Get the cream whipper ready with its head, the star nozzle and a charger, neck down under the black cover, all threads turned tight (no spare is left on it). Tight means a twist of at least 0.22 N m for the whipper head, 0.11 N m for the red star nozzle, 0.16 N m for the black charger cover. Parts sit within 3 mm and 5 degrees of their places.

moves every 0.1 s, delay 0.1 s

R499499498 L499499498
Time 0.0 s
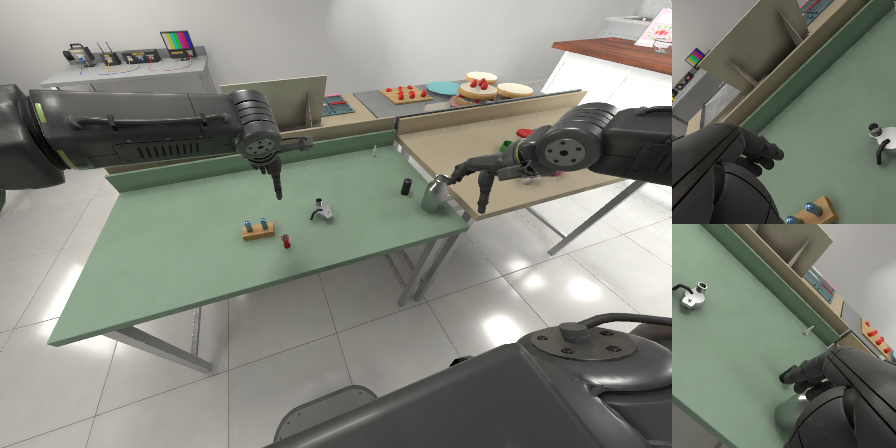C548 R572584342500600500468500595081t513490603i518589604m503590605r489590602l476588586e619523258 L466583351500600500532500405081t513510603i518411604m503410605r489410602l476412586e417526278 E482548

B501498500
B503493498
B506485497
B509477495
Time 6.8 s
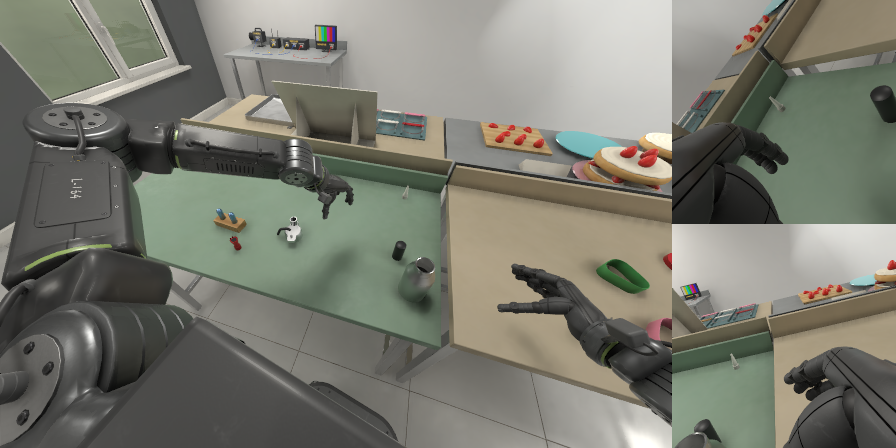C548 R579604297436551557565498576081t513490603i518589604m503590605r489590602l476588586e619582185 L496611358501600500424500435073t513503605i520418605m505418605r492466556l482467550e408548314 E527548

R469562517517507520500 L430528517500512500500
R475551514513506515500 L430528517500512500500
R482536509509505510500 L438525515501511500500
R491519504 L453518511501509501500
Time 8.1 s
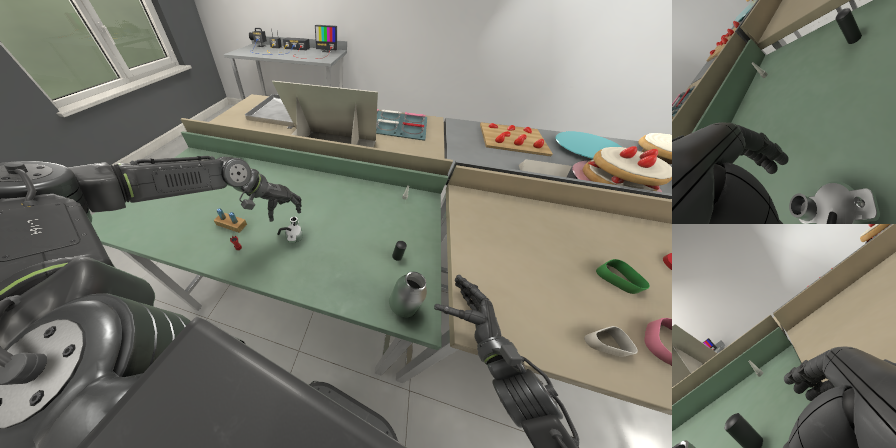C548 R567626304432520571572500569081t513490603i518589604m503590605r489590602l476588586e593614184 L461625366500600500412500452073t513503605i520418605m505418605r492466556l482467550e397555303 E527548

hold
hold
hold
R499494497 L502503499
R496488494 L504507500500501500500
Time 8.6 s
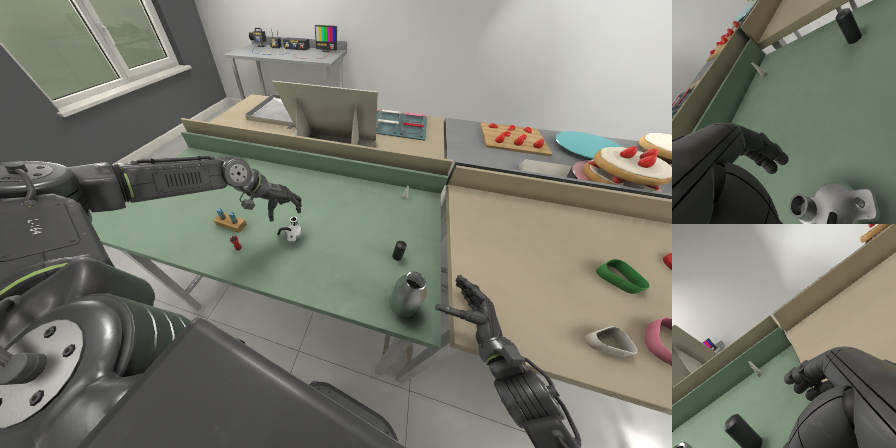C548 R567625304432520571572500569081t513490603i518589604m503590605r489590602l476588586e594614183 L462625366500600500412500452073t513503605i520418605m505418605r492466556l482467550e397555303 E527548

R491482487 L506509500
R486482480 L507509501
R482494476 L505506500
R482509476
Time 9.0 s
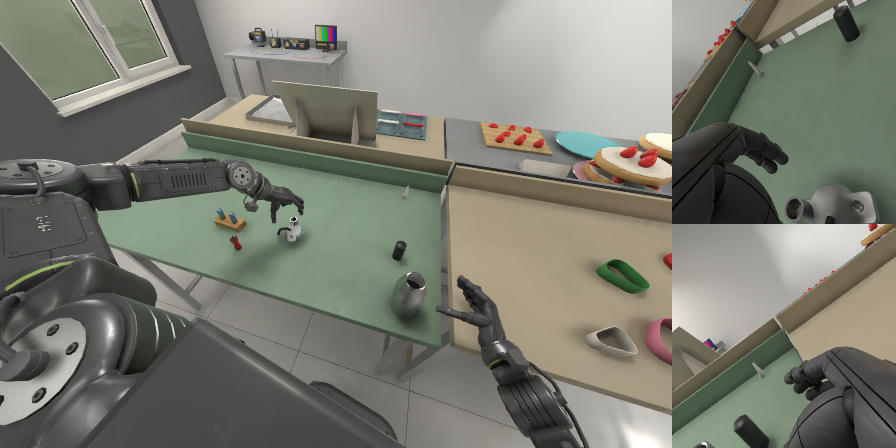C548 R564620299432521571572500569081t513490603i518589604m503590605r489590602l476588586e592612178 L463628367500600499412500453073t513503605i520418605m505418605r492466556l482467550e399555305 E527548

R486517482
R492517488
R496511494
R499506497
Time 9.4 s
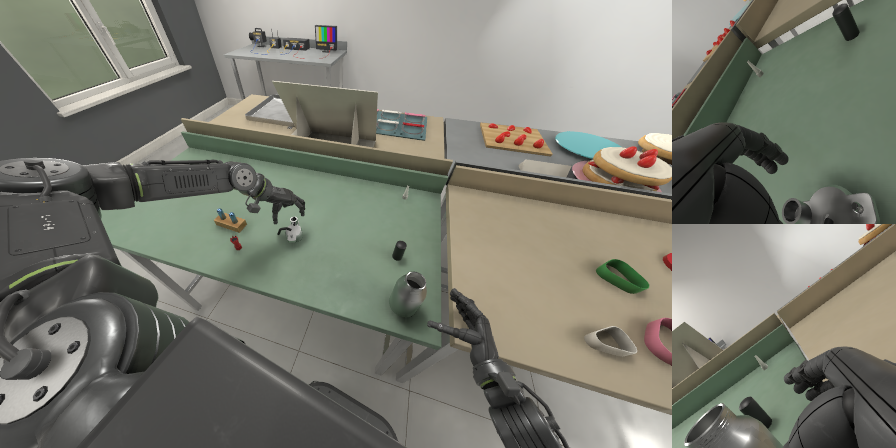C548 R560625294432520571572500569081t513490603i518589604m503590605r489590602l476588586e586614173 L464629367500600500412500453073t513503605i520418605m505418605r492466556l482467550e399556306 E527548

hold
hold
hold
hold
L500499499
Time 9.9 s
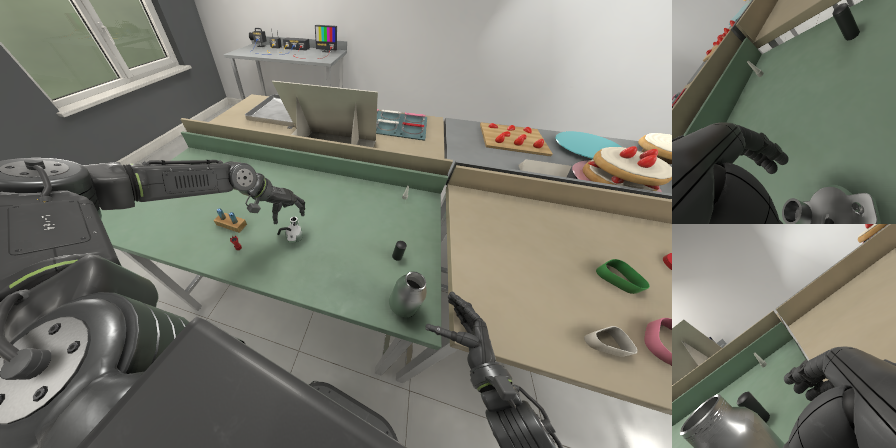C548 R560626293432520571572500569081t513490603i518589604m503590605r489590602l476588586e585614173 L464629367500600500412500453073t513503605i520418605m505418605r492466556l482467550e399555306 E527548

hold
L501498498
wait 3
R495502506 L501506499
R489505513 L502515499
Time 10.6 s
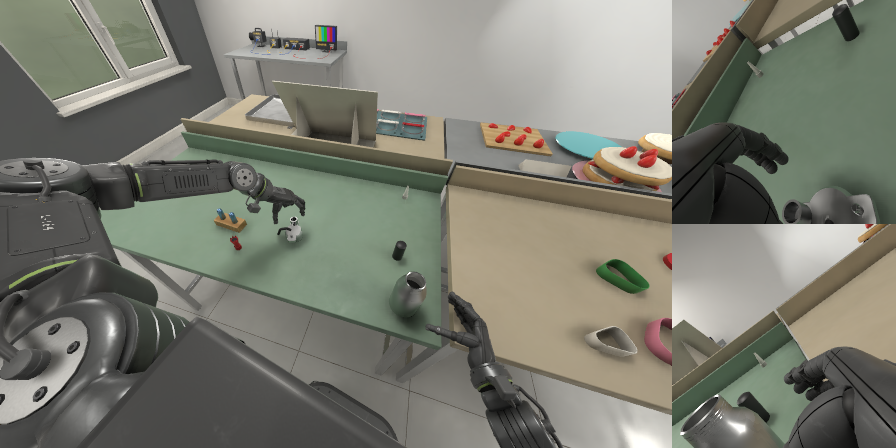C548 R559626294432520571572500569081t513490603i518589604m503590605r489590602l476588586e585614174 L464628367500600500412500453073t513503605i520418605m505418605r492466556l482467550e399556306 E527548

R483508520 L502527499
R479510524 L502536499
R477509524 L501538499
R477508523t500502501i500498501m500497500r500497500l500498501e485517526 L500534498t500498499i500503500m500504500
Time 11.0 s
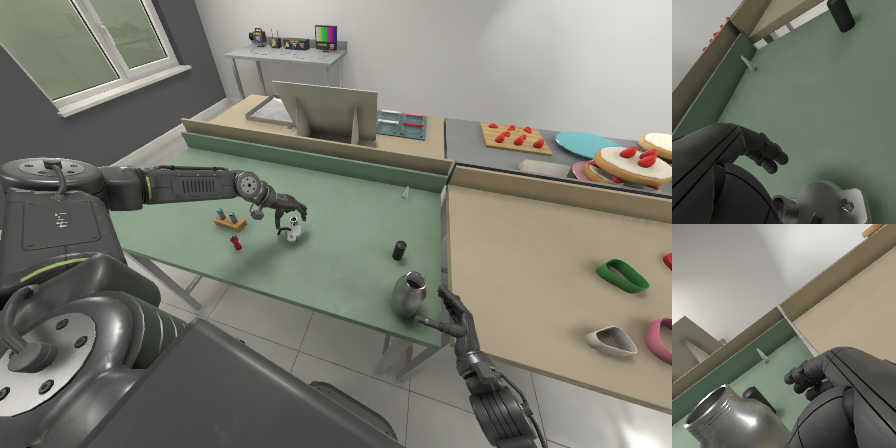C548 R554629301432520571572500569081t513490603i518589604m503590605r489590602l476588586e580621182 L465638367500600499412500453073t513503605i520418605m505418605r492466556l482467550e402558309 E527548

R480505520t500505501i500495501m500495500r500495500l500497502e487513523 L500525498t500493499i500509500m500509500
R483504516t500504501m500495500r500495500e489510519 L500516498t500489500i500512500m500513500
R490502509t500506500i500495500m500495500r500495500 L501508499t500494500i500503500m500503500
R495501504t500506500i500495500m500495500r500495500l500497502 L500506498t501479499i500510500m500510499r500500499l500500498
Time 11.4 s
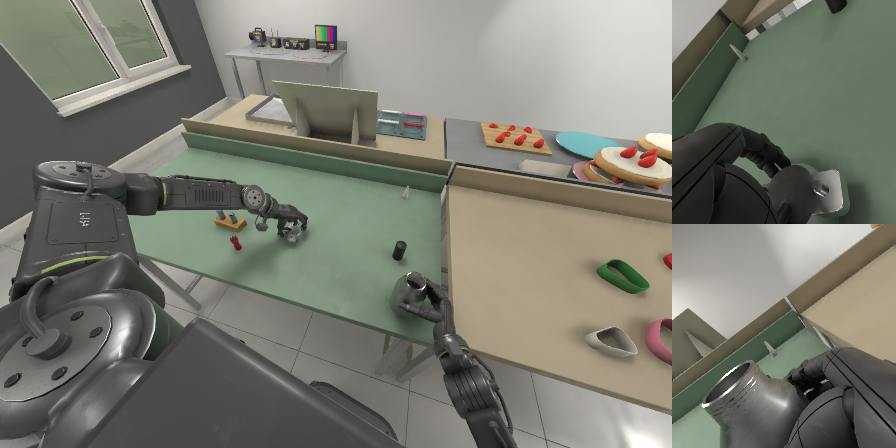C548 R547631308432520571572500569078t513494604i518584605m503585605r490585602l476585587e576625188 L465646367500600500412501453055t513495604i520427605m505428605r492467555l482467550e404560311 E527548

Ri500495500m500495500r500495500l500496502 Lt502464492i499518498m500517496r500500498
Rt500503500i500499500m500495500r500495500 Lt504453484i498526496m499523494r500500498l501500498
Rt500501500m500495500r500499500l500497501 Li498524496m499521494r500500498l501499498
Rt500511501i500495501m500498500r500499500l501495502 Li498525495m499521494r500500498
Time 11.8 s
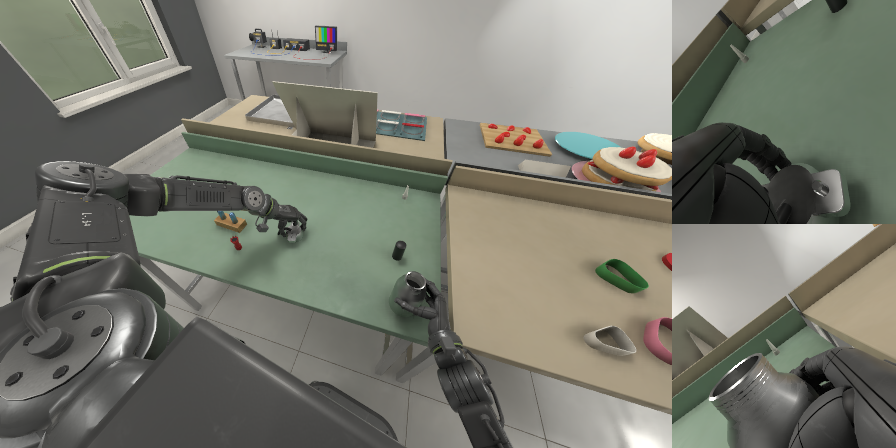C548 R546631309432520571572500569070t513497604i518580605m503580605r490580602l476581589e575625189 L465646367500600501412501453050t513492605i520429605m505430604r492466553l482467548e404561311 E527548

Rt501532499i500484501m500493500r500496500 Lt502461489i499521497m500518496r500500498l500500498
Rt503549491i499475499m500488499r500494501 Lt501469493i499517498m501514498r500500498l500500498
R500501500t504553487i499472498m500486499r500492501l500498501 L499502499t500478497i499512499m501509499r500500498
Rm500485499 L499497498t499486499i499508500m501506500r500500498l500500498
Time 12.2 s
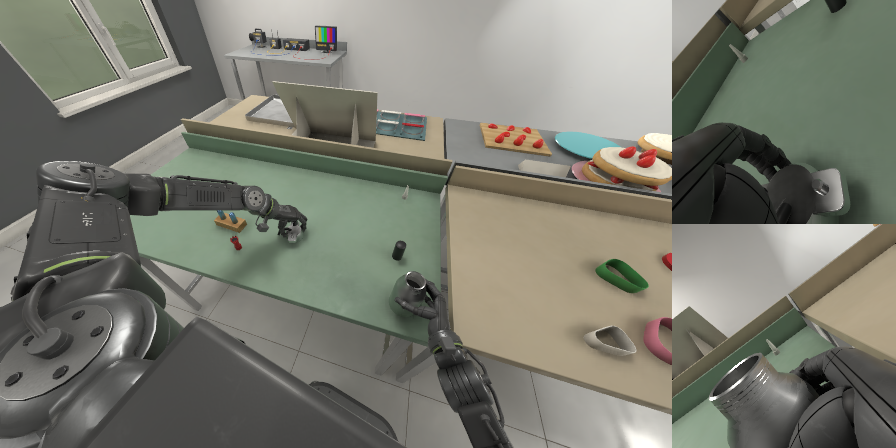C548 R546631309432520571572500569066t513500605i517579605m503579605r489580602l477578591e575625189 L465646367500600500412500453051t513493605i520429605m505430605r492466550l482467546e404561312 E527548

Rl500497501 L501486497t499489499i500506500m500504500r500499498
R501501500 L506474495t499491500i500505500m500503500l500499498
R501502499t501551487i500472498l500497501 L518462487t501490500m500504500l500499499
L530458477t502480498i499510499m500509499l500499500
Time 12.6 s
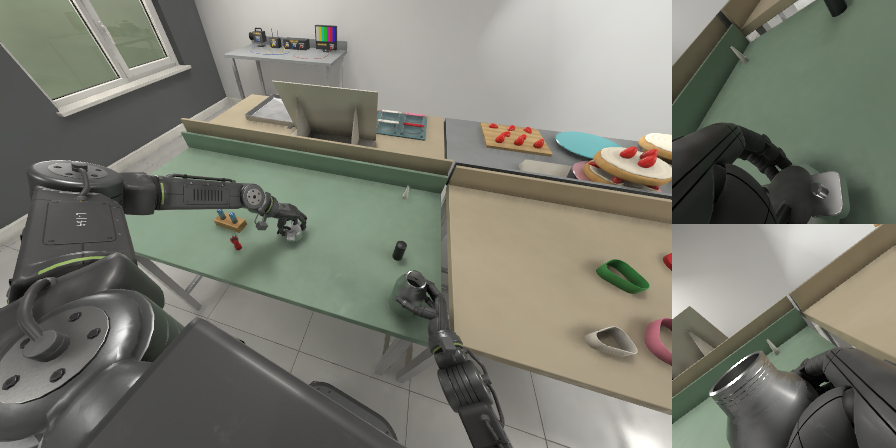C548 R546631308432520571572500569066t516501605i517579605m503579605r489579602l477576591e576625188 L466641366500600500412500453053t512494605i520429605m505429605r492465548l482466544e402558309 E527548

R502504498 L543458467t503467493i498517498m500515497
R502504499t499551486l500497501 L552460462t505454484i498525495m499522493
L557461458500499500500t505455485i498524496r500499500l500500499
L558462457t504459487i498522496m499520494r499499499
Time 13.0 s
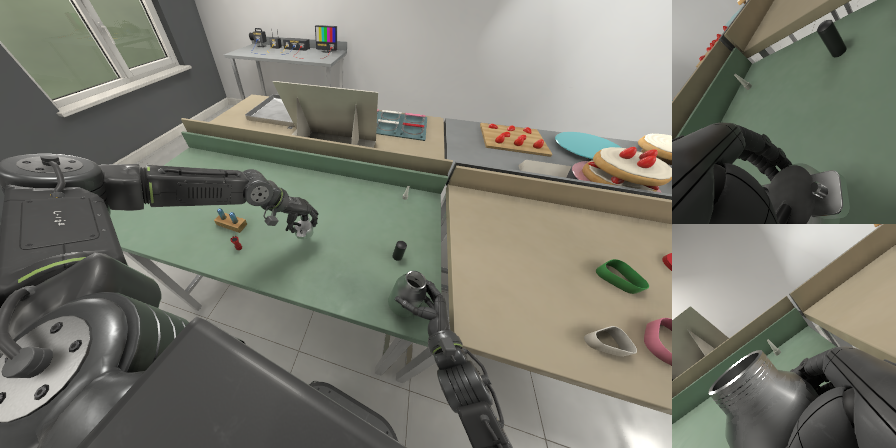C548 R546632309432520571572499570066t516500605i518579605m504579605r490579602l477576591e576625189 L481627355500600500412500453050t512492605i520429605m505430605r492465548l482466544e403554309 E527548

L558462457t503466492i498518498m500516496l500499499
Rt498552487 L558463458499499499500t502475496i498514499m500512498
L556464459t502482497i499510499m501508498e533484524
L555466460t501486499i499508500m500506499e538482525
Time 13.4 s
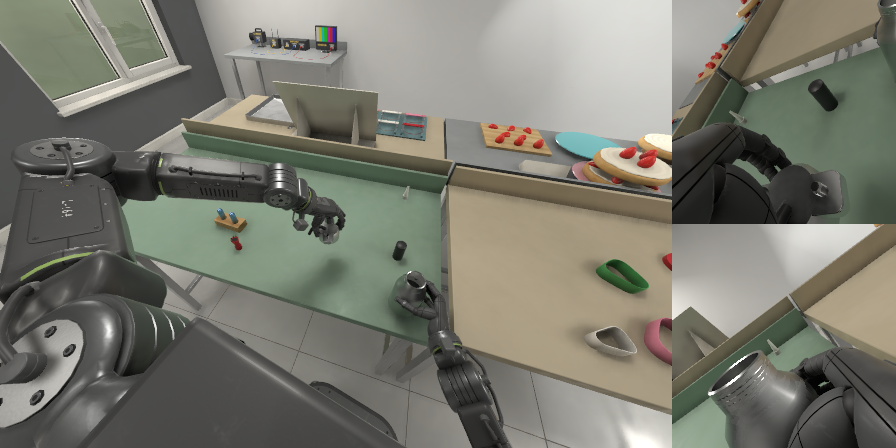C548 R546632309432520571572499569066t516500604i519578605m504579605r490579602l477576591e575625189 L500614341500600500412500452051t513492605i520429605m505430605r491464547l481465543e411551316 E527548

Rt497552487r501494500l500498501 L556470458500499500500t501490499i499506500m500505499e547481527
L558476457t501491500m500504500e558483527
L560484455500499500500t501486499i499508499m500506499e567486526
L562492454t501476497i499513499m500510498r500500501l501501501e573491523
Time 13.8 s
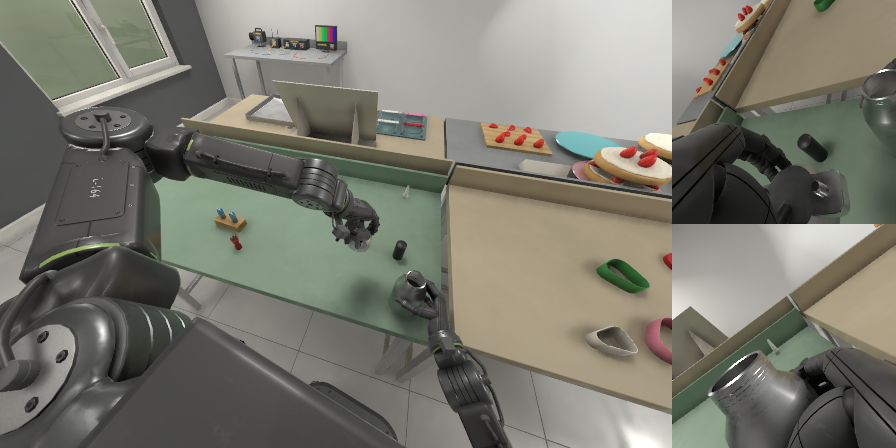C548 R546631309432520571572499569066t515500604i519578605m504579605r491579602l478576591e575625189 L520604327499600500413500451052t513494605i519428605m505429605r491464547l481465543e430544326 E527548

Rt496552486m500486499r500493500l500498501 L561498454500499499500t503463491i499519497m500517496e578495517
L557502457t503460489i499521497m500518495
L545508466t503461490r500500499
L531513476t502465491i498519497m500516496l500499499
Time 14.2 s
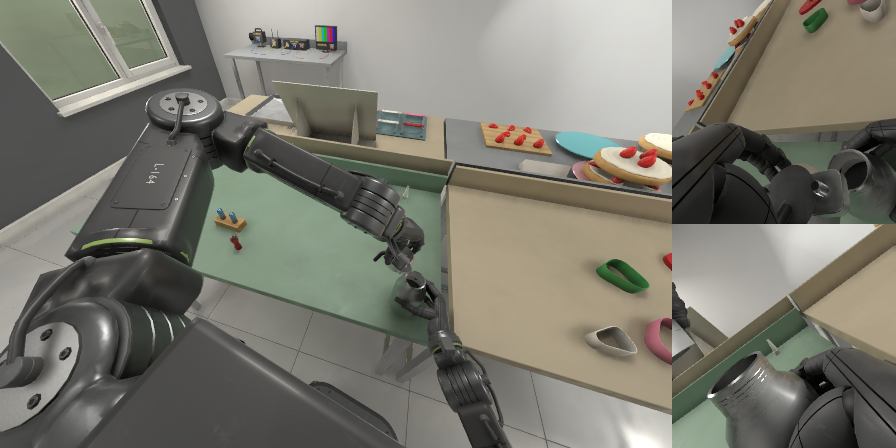C548 R546631309432520571572499569066t514500604i519578605m504579605r491580602l478577591e575625189 L540604312500600500413500450050t513492605i520429605m505430605r491464548l482466544e455543331 E527548

L516515487t502471494i498515498m500513497
L506513495t501478497i498512499m500510498
L500509499t501484499i499509500m500507499
L499504500t501488499i499507500m500505499
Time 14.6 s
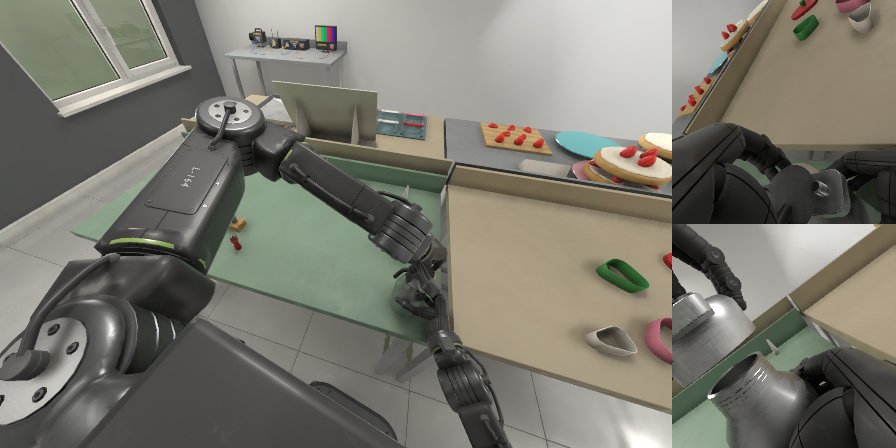C548 R546631309432520571572500569066t514500604i519578605m504579605r491580602l478577591e575625189 L546609308500600500413500450051t513493605i520429605m505430605r491464547l482465543e461547331 E527548

Lt501490500i500506500m500504500
Lt501485498i499508499m500506499
Lt501474496i499513499m500511498r500500501l500501501
Lt503461490i498520497m500518495
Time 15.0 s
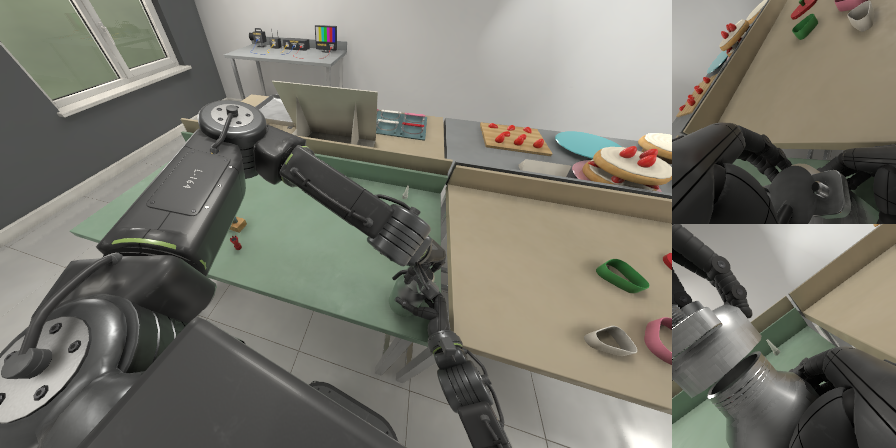C548 R546631309432520571572500569066t514500604i519578605m504579605r491580602l478577591e575625189 L546609308500600500413500450052t513494605i520429605m505430605r491464547l482465543e461547331 E527548

Lt503459488i498522497m500519495
L500500500t503461489i498521497m500518495r500500499
Lt502466492i499519498m500516496l501499499
Lt502472495i499515498m500513497
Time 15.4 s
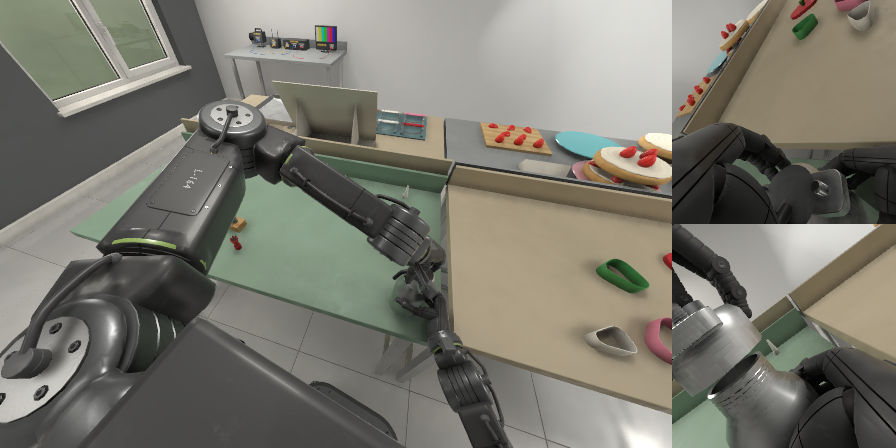C548 R546631309432520571572500569066t514500604i519578605m504579605r491580602l478577591e575625189 L546610308500600500413500450050t513492605i520429605m505430605r491464547l481465543e461547331 E527548

Lt501480497i499512499m500510498
Lt501485499i499509500m500507499
Lt501488499i499507500m500505499
Lt501490500i499506500m500504500
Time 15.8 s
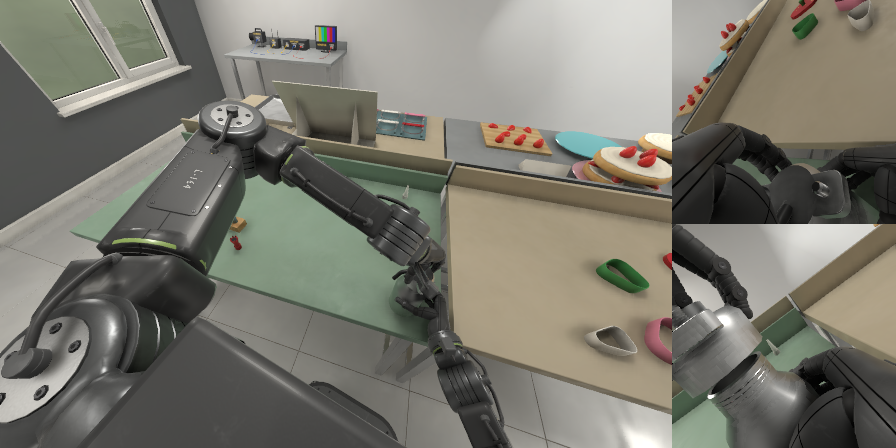C548 R546631309432520571572500569066t514500604i519578605m504579605r491580602l478577591e575625189 L546610308500600500413500450052t513494605i520429606m505430605r491464547l482465543e461547331 E527548

L500500500t501485499i499508499m500505499
L500501501t501475497i499513499m500510498r500500501l500501501
L499502502501500501500t503462490i498519497m500517495
L499504502502500502500t504456486i498523496m500520494
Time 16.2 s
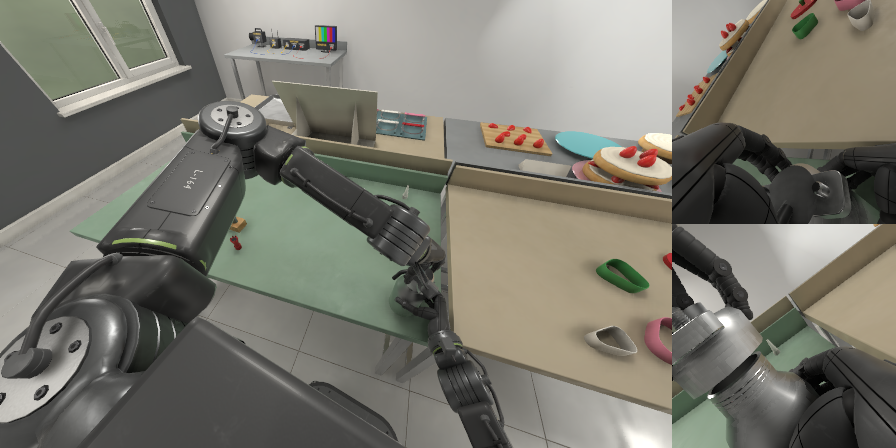C548 R546631309432520571572500569066t514500604i519578605m504579605r491580602l478577591e575625189 L546610308500600500413500450051t513493605i520429605m505430605r491464548l482465543e460548331 E527548

L499505501t504458487r500500499
L500507500502500501500t503462489i498521496m499518495l500499499
L500508500t502468493i498517498m499515497
L500507500t502477496i499513499m500511498r500499499
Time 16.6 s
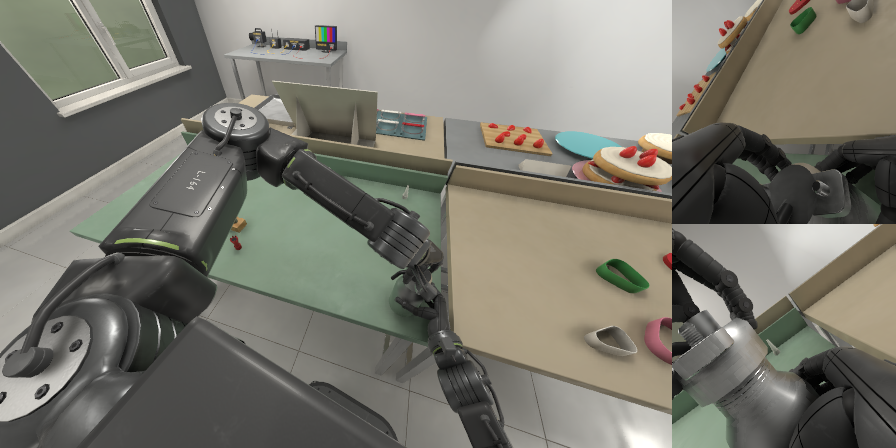C548 R546631309432520571572500569066t514500604i519578605m504579605r491580602l478577591e575625189 L546612309498600503413500450050t513492605i520429605m505430605r491464547l481465543e462549332 E527548

L500505500t501483498i499510500m501508499
Lt501487499i499508500m501506499
L500501499499504499500t501490499i499506499m500504499
L500501498497511499500t501490500i499506500e492496500
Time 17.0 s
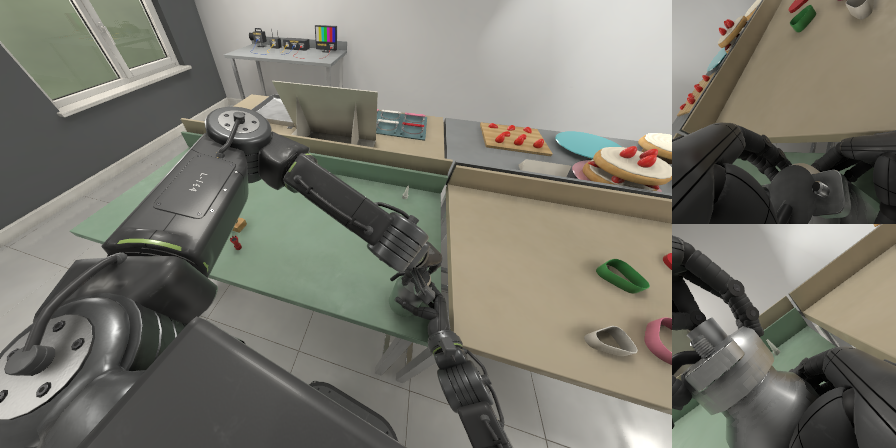C548 R546631309432520571572500569066t514500604i519578605m504579605r491580602l478577591e575625189 L546614309499600503413500451052t513494604i519428605m505430605r491463547l481465543e461550331 E527548

L499501497496526499500t501484499i499509499m500507499r500501501l501501501
L499502497497547501500t502473496i499515499m500512498r500501502
L499502497498559501500t504462490i499522497m500519496r500501501e493468496
L499501499499558500500t505460488i499524496m500521495
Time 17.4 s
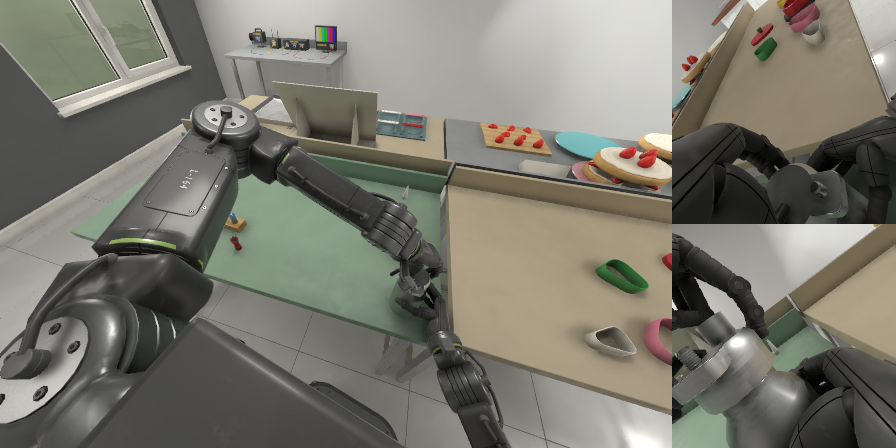C548 R546632308432520571572500569066t514500604i519578605m504579605r491580602l478577591e575625189 L545614308498600500400498495051t511491604i519428605m504429605r492464548l482466544e457545331 E527548

L501500500500552498500t506463489i499523496r500499499e501504500
L501500500500549498500t506468492i499520497m501518496l500499499e500536504
L500500499499550499500t504473495i499516499m501514498
L499500498498544500500t502480497i500512499m501510498
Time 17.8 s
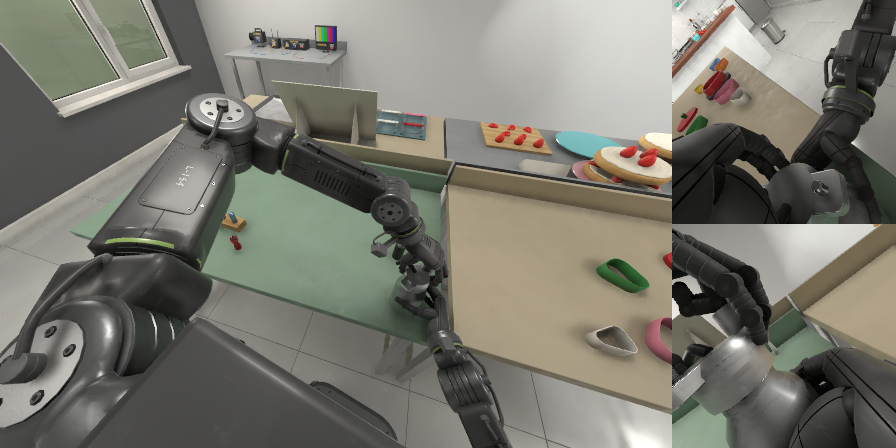C548 R546631309432520571572500569066t514500604i519578605m504579605r491580602l478577591e575625189 L546614309500600501415499552051t513492605i519428605m505430605r492464547l482465543e457550332 E527548

L499500497498529500500t501486499i500509500m501507499
Lt501489499i500508500m501506499
Lt501491500i500506500m501505500
Lt503487499i500508499m501506499
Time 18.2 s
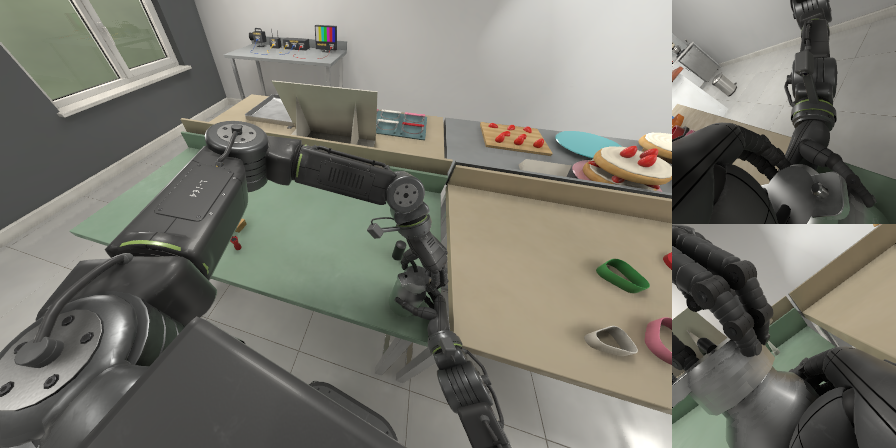C548 R546631308432520571572500569066t514500604i519578605m504579605r491580602l478577591e575625189 L546614308500600499431501572052t511494604i519428605m505429605r492464547l482465543e459555332 E527548

Lt503478497i499512499m501510498r500501501l500501501
Lt502487499i500507500m500506499l500500501
Rt499552487i498473498r499492501l501498501 Lt500499500i500500501m500501500r500499500l500499500
L498499499t500501500i500499500m500499500r500499499l500499499
L499497499t500502500i500498500m500498500
L500489499t501502500i500498500m500498500
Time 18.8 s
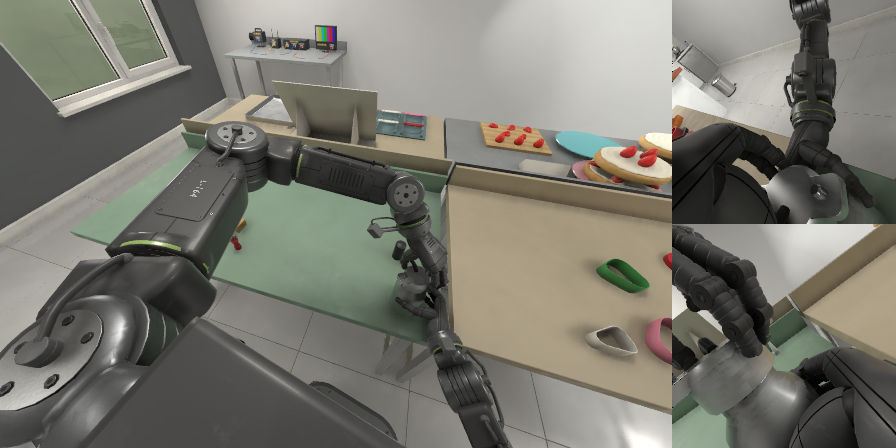C548 R546631309432520571572500569066t514500604i518578605m504579605r490580602l478577591e575625189 L546614308500600499431500572055t511495604i519427605m505427605r492463547l481464543e459555332 E527548

L502476498t501503500i500497500m500498500
L510470496t501507500i500493500m500492500r500502502l500500501
L524474490t501508500i500493500m500491500r500501503l500501503e524484497
Re499500500 L535484486t501506500r500501504l501502505
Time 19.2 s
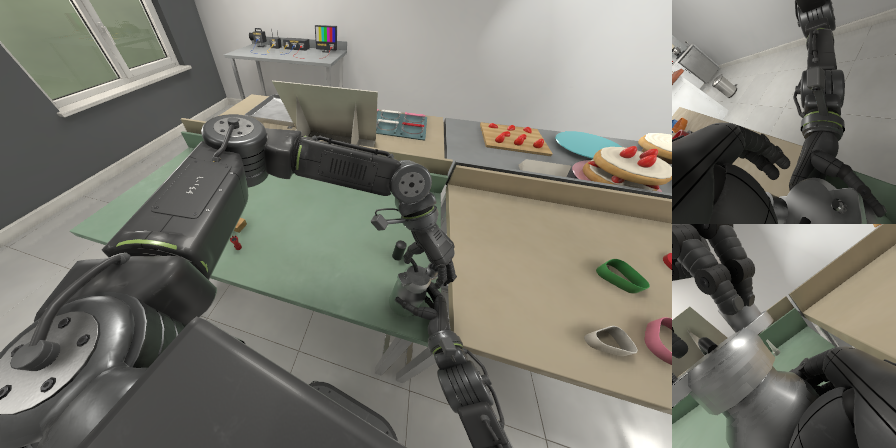C548 R546631309432520571572499569066t514500604i518578605m504579605r490580602l478577591e575625189 L549605307500600499431500572069t512502604i519420606m505420605r492465549l481465544e462551332 E527548

L538493484t501502500r500501503l501501503
Rr500493500l499498501 L531499487r500502503l501501504
L518507492r500502503l501501503
L508510497
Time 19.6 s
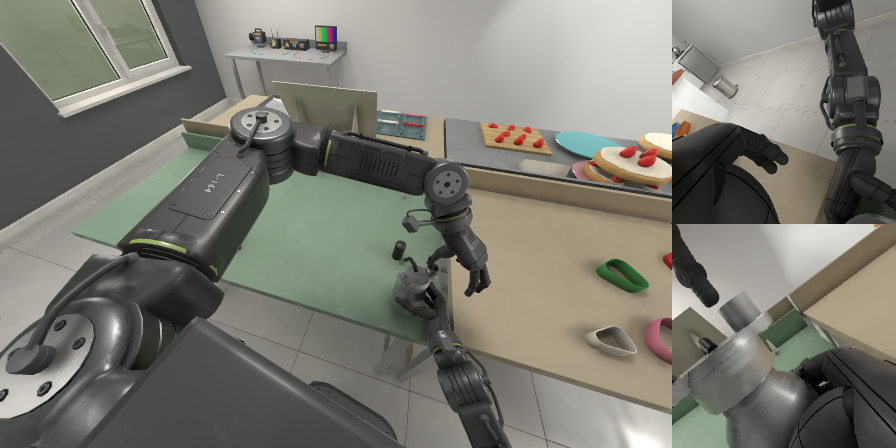C548 R546632309432520571572499569066t514500604i518578605m504579605r490580602l478577591e574625189 L560605303499600499431500572073t513504604i519418606m505418605r492467553l482467549e473550330 E527548

L502511499r500500502l500500501
L501509497501499499500l500500501
L502506491501496500500
L501503485500493500500r500500501
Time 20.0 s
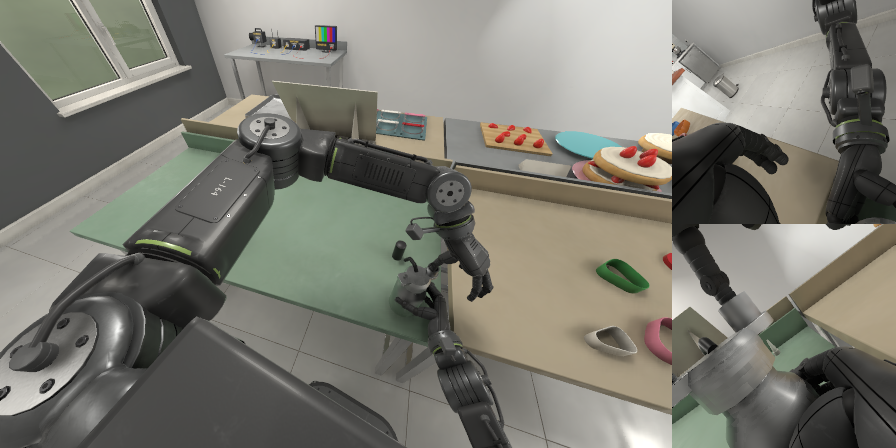C548 R546631309432520571572499569066t514500604i518578605m504579605r490580602l478577591e575625189 L561608302500600500430500571073t513504604i519418606m505418605r492467555l482467550e474551330 E527548

L496501479500491500500
L488500478500489500500
L479500482500488500500t502497501
L473500491500488500500t504499501
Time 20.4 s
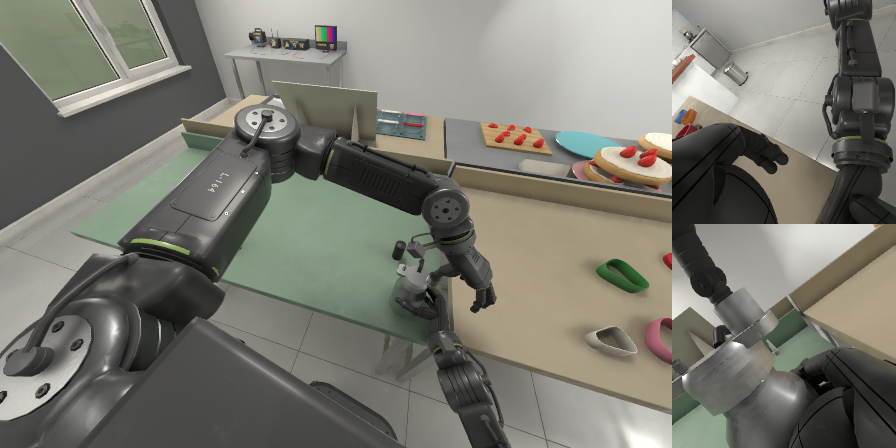C548 R546632309432520571572499569066t514500604i518578605m504579605r490580602l478577591e574625189 L558608295500600500422500562072t510503604i519418606m505418605r492467555l482467550e472546330 E527548

L470500502499488500500
L472500513499488500500t505501500e468489503
L478500523500488500500t505502500e471492502
L486500530500488500500t505504499e477495501
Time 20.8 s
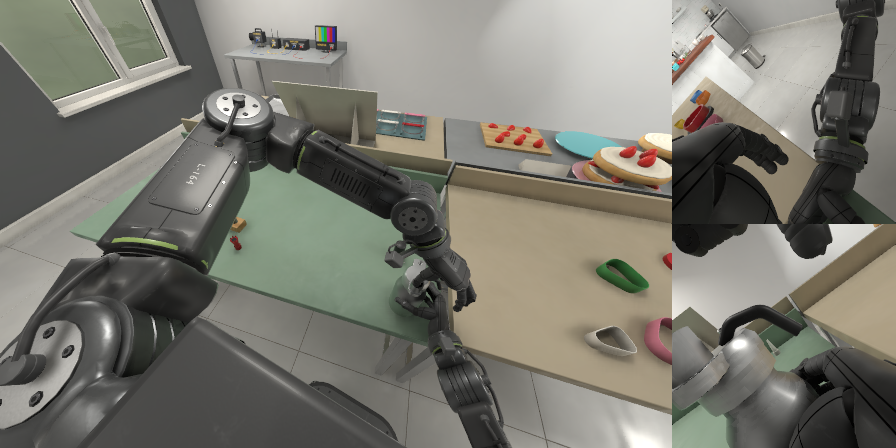C548 R546632309432520571572499569066t514500604i518578605m504579605r490580602l478577591e575625189 L549608298500600500414500550069t512499605i519418606m505418605r492467555l482467550e462543331 E527548

L496501535500488500500
L507500535500487500500t501506499
L517501531500487501500t499507499
L526500523501488500500t497507499
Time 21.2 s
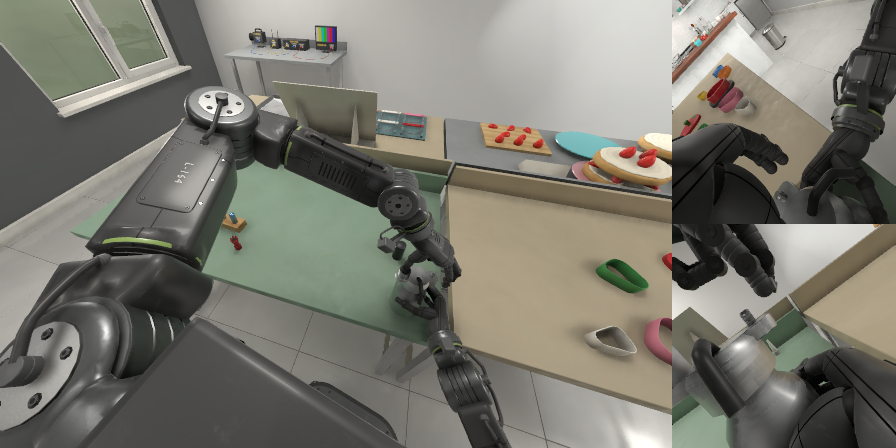C548 R546632309432520571572499569066t514500604i518578605m504579605r490580602l478577591e575625189 L550609309500600499407500537072t518503605i519418606m505418605r492467555l482467550e459543331 E527548

L531500514501488500500t495505499
L533500503501488500500t495502499e532489494
L530500492500488500500t494499500e533484492
L524500482500488499500t495496500
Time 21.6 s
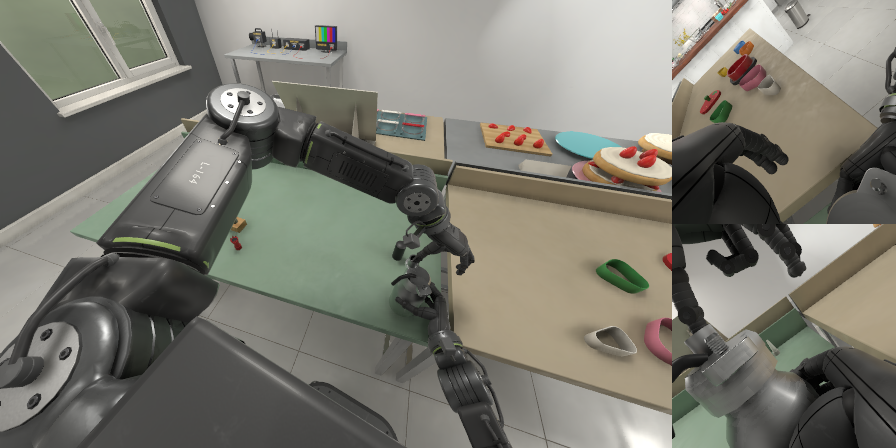C548 R546632309432520571572499569066t514500604i518578605m504579605r490580602l478577591e575625189 L560609312499600500403500523080t513510603i519418606m505418605r492467555l482467550e469540329 E527548

L515500476500488499500t497494501
L504500473500488500500t501493501
L492500473500488500500t504494502
L481500477500488500500t506497501
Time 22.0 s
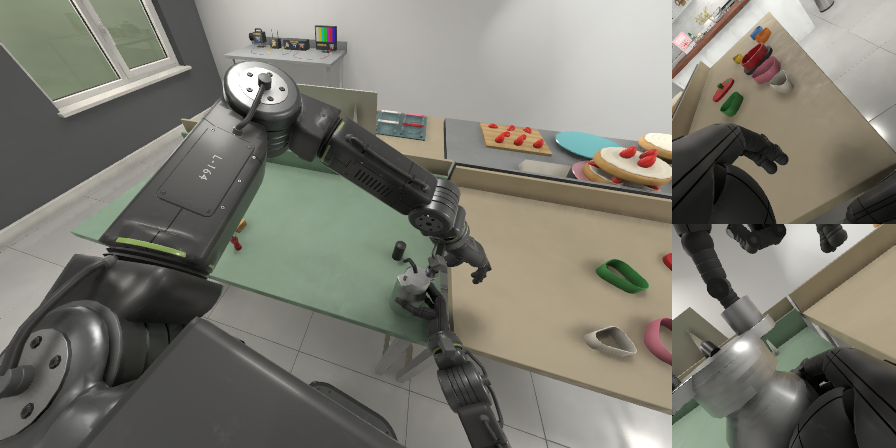C548 R546632308432520571572499569066t514500604i518578605m504579605r490580602l478577591e574625189 L563609304500600500400500509072t507502604i519418606m505418605r492467555l482467550e475533326 E527548

L473500485500488500500t507499501e484494502
L469500496500487500500t506502500e476499505
L468500507500487500500t506503500e471502506
L472500517500487500500t504505500e470503506
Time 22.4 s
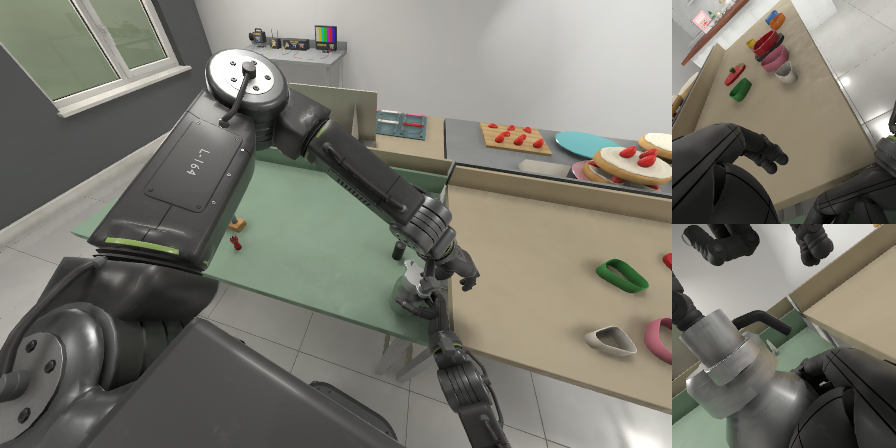C548 R546632309432520571572499569066t514500604i518578605m504579605r490580602l478577591e574625189 L554609302500600500400500494068t513499605i519418606m505418605r492467555l482467550e468532327 E527548

L478501526500488500500t503506499e474502504
L487501532500488500500t500506499
L497501535500488500500t500508499
L505500532500489501500t497507499
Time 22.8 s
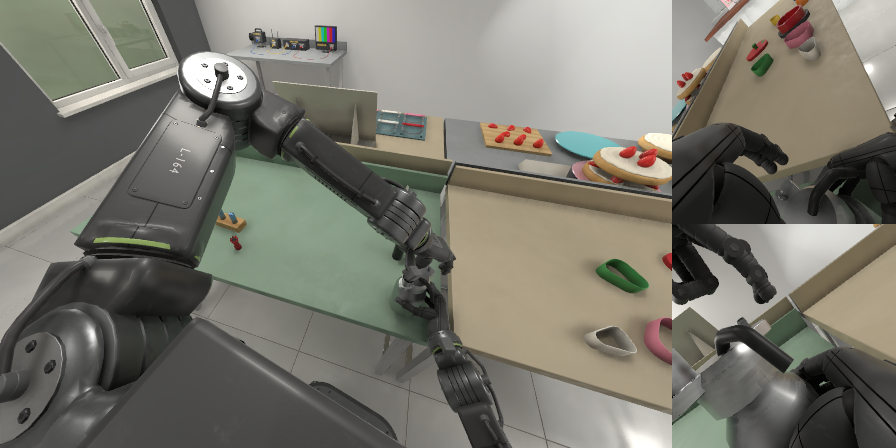C548 R546632309432520571572499569066t514500604i518578605m504579605r490580602l478577591e575625189 L549609311501600500402501479072t518503605i519418606m505418605r492467555l482467550e461533329 E527548

L511500524500491501500t496505499
L511496514500493500500t494502499
L508489506t494500499
L500484498t494498500
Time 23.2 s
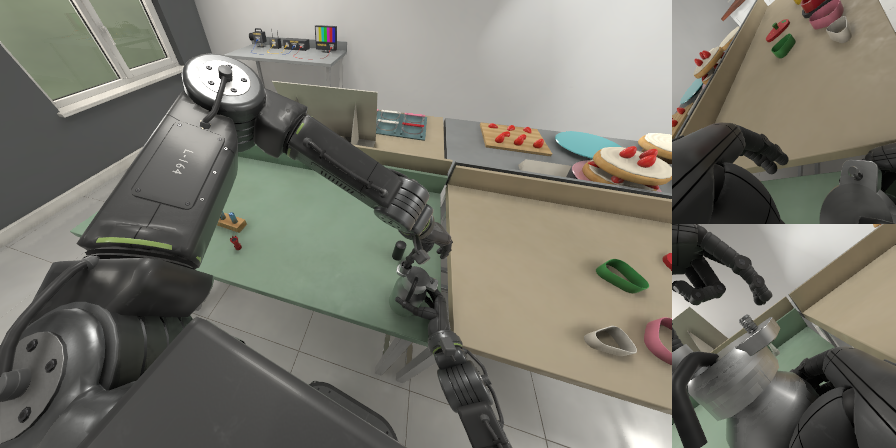C548 R546632309432520571572499569066t514500604i518578605m504579605r490580602l478577591e574625189 L552608318500600499405500470078t515509603i519418606m505418605r492467555l482467550e463533328 E527548

L492485487t495496500
L485491478t498496501e491492498
L482497472t501497501e492495499
L484500475t502498501
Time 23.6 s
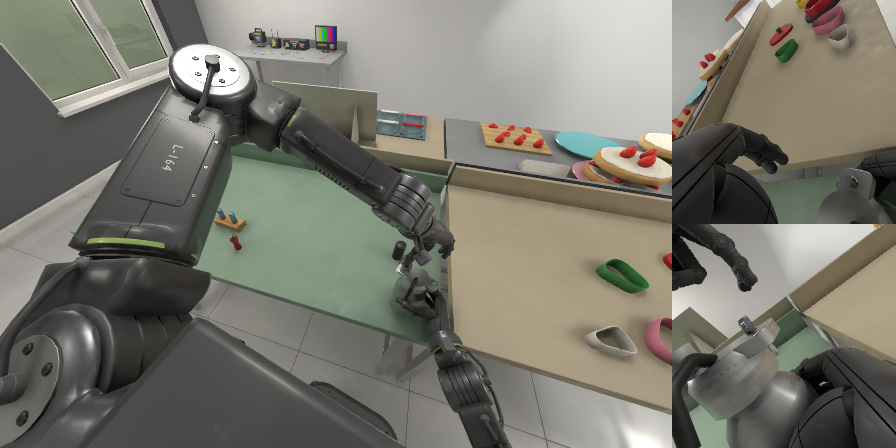C548 R546632309432520571572499569066t514500604i518578605m504579605r490580602l478577591e575625189 L548604312501600500405501470074t511505604i519418606m505418605r492467555l482467550e460530328 E527548

L490501484
hold
L499500498
hold
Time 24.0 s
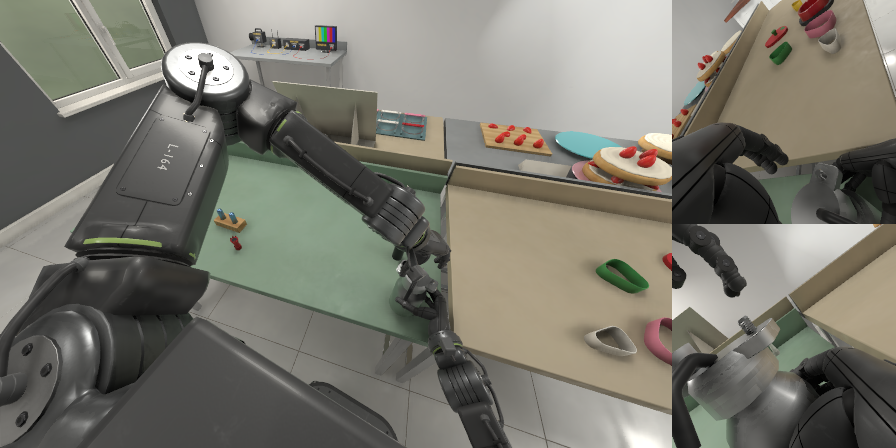C548 R546632309432520571572499569066t514500604i518578605m504579605r490580602l478577591e575625189 L546605308500600500405500470073t512503605i519418606m505418605r492467555l482467550e459530328 E527548

hold
L500504500500494500500
L500510500500488500500
Rt498551487i499472498r500492501 L500519500500486500500
L501524500500488500500
